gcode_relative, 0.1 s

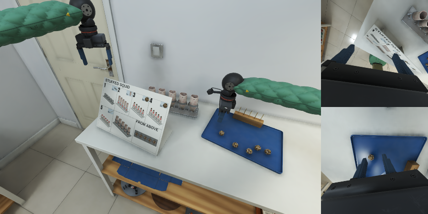R 706 -322 112, 0 0 -100, 94 -34 0, 43. L 806 298 375, 0 0 -100, 0 -100 0, 110. Base. Camera 150 -1 635, 77 0 -63, 0 -100 0

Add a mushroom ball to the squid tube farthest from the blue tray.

T1 G91 G1 X-9.1 Y-5.8 Z-12.8
T2 G91 G1 X-0.4 Y-0.3 Z0.3
